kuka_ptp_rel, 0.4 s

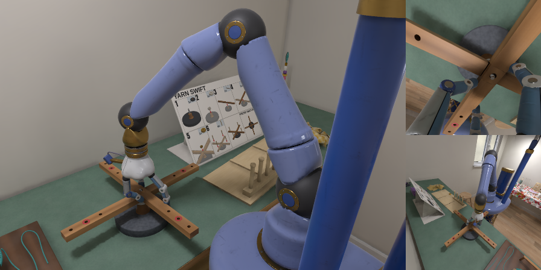R joints 1 28 30 112 -14 45 124, 437 180 917, -3 4 -100, 5 -100 -5, 82, tips 0 2 141, 58 40 146, -61 43 146. Torso joints 530. Base. Camera -168 472 1471, 67 -58 -47, -65 -76 1

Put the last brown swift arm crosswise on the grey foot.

PTP_REL {A1 0.23, A2 -0.19, A3 -0.03, A4 0.46, A5 0.07, A6 -0.29, A7 -0.22}
GRIP(66.4)
